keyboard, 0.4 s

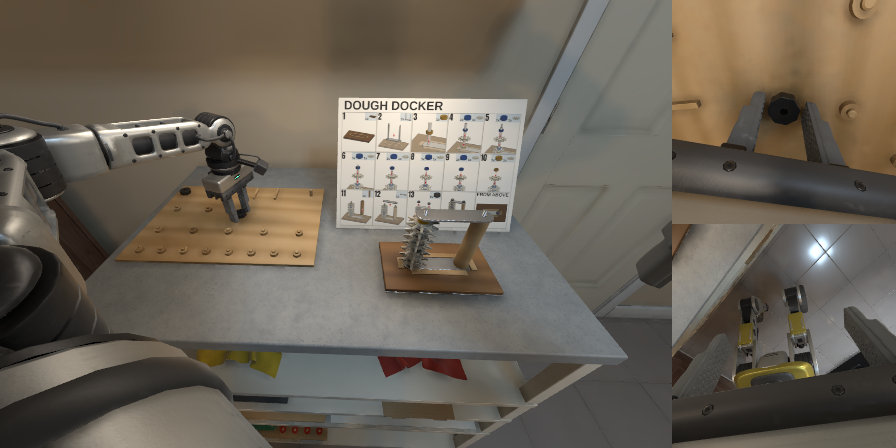R 259 125 74, 0 100 0, 82 0 -57, 110. L -246 391 514, 0 100 0, -35 0 -94, 37. Base. Head 35 40. Camera 413, 0 64 77, 100 0 0

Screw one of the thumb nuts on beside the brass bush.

L> x20
